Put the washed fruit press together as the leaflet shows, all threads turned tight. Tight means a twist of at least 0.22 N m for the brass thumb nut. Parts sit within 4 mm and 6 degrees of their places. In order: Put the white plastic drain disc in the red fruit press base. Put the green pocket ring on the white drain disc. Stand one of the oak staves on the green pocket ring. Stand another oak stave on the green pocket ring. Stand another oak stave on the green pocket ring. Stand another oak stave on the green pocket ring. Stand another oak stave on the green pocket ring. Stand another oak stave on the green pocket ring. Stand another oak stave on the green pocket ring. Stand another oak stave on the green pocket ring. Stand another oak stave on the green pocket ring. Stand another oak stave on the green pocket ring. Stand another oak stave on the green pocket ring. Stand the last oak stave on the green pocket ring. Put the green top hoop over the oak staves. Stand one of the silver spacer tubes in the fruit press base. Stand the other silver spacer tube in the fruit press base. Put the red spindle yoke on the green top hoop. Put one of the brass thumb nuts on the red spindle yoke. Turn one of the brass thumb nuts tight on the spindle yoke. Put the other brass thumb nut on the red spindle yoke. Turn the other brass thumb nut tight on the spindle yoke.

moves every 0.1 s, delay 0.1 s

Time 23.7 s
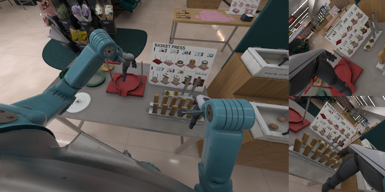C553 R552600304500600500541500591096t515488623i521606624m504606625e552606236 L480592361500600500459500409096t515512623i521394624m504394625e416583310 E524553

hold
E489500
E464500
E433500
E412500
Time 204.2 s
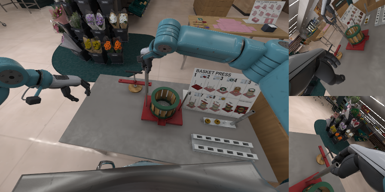C553 R503586354499600504464496593011t515533624i524558626m506560625e583544309 L428595324500600500433500426035t515478624i524428625m506428625e374568250 E497553

R500552500
R500554500
R500552500
R500544500
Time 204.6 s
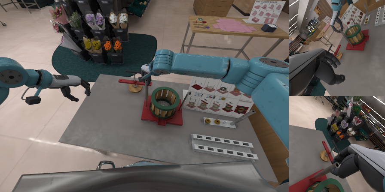C553 R503608354499600503464496593011t515533624i523558626m506560625e582555307 L428595324500600500433500426035t515478624i524428625m506428625e374568250 E497553

R500533500e496515497
R500522500
R500513500
R500509500
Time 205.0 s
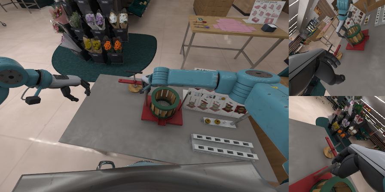C553 R503620354499600503464496593011t515533624i523557626m506560625e581560305 L428595324500600500433500426035t515478624i524428625m506428625e374568250 E497553

R500508500
R500505501
hold
L500501500
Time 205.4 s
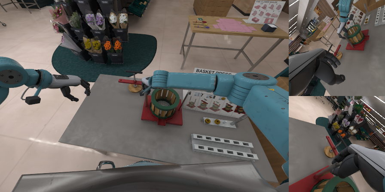C553 R503623354499600504464496593011t515533624i523557625m506560625e581561305 L428594324500600500433500426035t515478624i524428625m506428625e374568251 E497553

R500502500
hold
Re499507497
Re499520492
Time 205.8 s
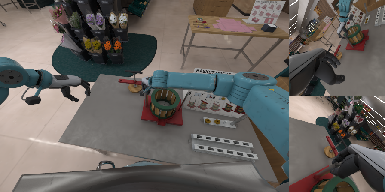C553 R503623354499600504464496593011t514532624i523557625m506559625e581562305 L428595324500600500433500426035t515478624i524428625m506428625e374568250 E497553

R499502500e498531487
Re495535484
Re492535482
Re490534481
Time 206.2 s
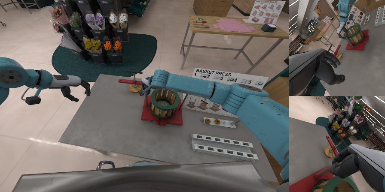C553 R503623354499600504464496593011t514532624i523557625m506559625e579575299 L428595324500600500433500426035t515478624i524428625m506428625e374568250 E497553

Re487533480
Re483531479
Re480529478
Re478527478
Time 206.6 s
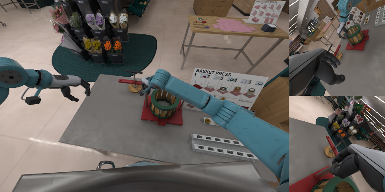C553 R503623354499600504464496593011t514532624i523557625m506559625e573588290 L428595324500600500433500426035t515478624i524428625m506428625e374568250 E497553

Re475525478
Re471523477
Re470520478
R500502500e479512485
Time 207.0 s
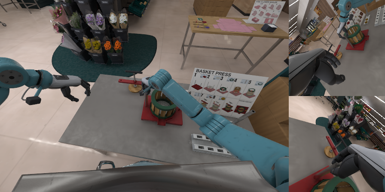C553 R503623354499600504464496593011t514532624i523557625m506559625e562598281 L428595324500600500433500426035t515478624i524428625m506428625e374568250 E497553

Re491505493
hold
hold
R500501500t501509498i499496499m500496499
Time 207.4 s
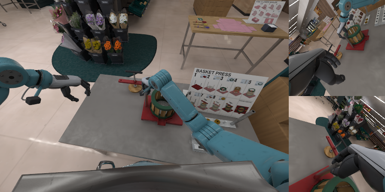C553 R503623354499600504464496593011t514532624i523557625m506559625e559599280 L428595324500600500433500426035t515478624i524428625m506428625e374568250 E497553

Rt500502500i500499500m500499500e504497503
Rt500499500i500501500m500501500
R500501500t500499500i500501500m500501500
Rt500498500i500502500m500502500
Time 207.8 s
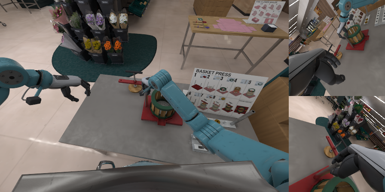C553 R503623354499600504464496593014t514530624i524558626m506561625e561598280 L428595324500600500433500426035t515478624i524428625m506428625e374568250 E497553

R500498500t500498500i500503500m500503500
R500488500t501493500i500510500m500508500e505495508
R501477500i500510500e511488516
R504468499500499500500t501496500e517483521
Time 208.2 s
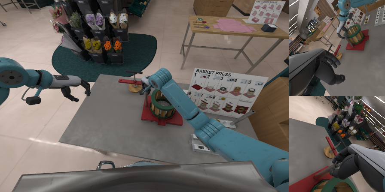C553 R503618354499600504464496593027t515525625i524566626m506567625e563596284 L428595324500600500433500426035t515478624i524428625m506428625e374568250 E497553

R510464498499498500500t500501500i500502500m500501500e521480521
R525469494499497500500t500499500i500502500m500502500e529485511
R539476490500496500500t500499500e537493499
R549485488500496500500
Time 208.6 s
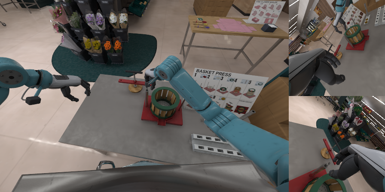C553 R513605352499600504460496592031t515524624i524570626m506570625e575590288 L428595324500600500433500426035t515478624i524428625m506428625e374568250 E497553

R552491487499496500500
R553495487499496500500
R553497487499496500500
R553498487499496500500
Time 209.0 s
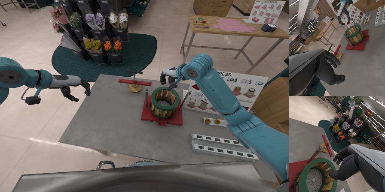C553 R535602346498600503455496589032t515523624i524570626m506571625e593589280 L428595324500600500433500426035t515478624i524428625m506428625e374568250 E497553

R553499488500495500500
R553500488500495500500
R553500488499495500500
R553501488499495500500
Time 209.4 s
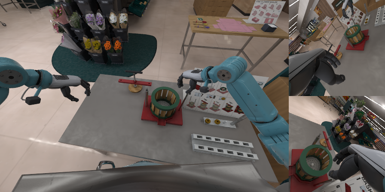C553 R557602341498600503449496586032t515523624i524570626m506571625e611583267 L428595324500600500433500426035t515478624i524428625m506428625e374568250 E497553

R553503489500494500500
R553504489500493500500
R553504489500494500500
R553505489500494500500e517483473
